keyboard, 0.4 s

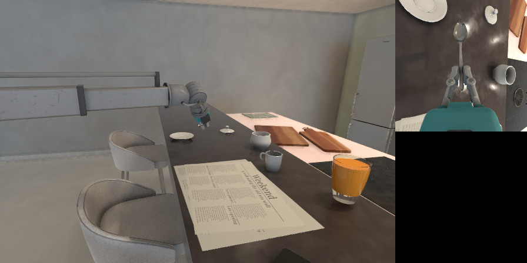R 31 229 901, 20 73 65, 84 -48 28, 7. Camera 339, 0 27 96, 100 -1 0

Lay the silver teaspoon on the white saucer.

> a43 f9 w59 k3 q4 j14 x7
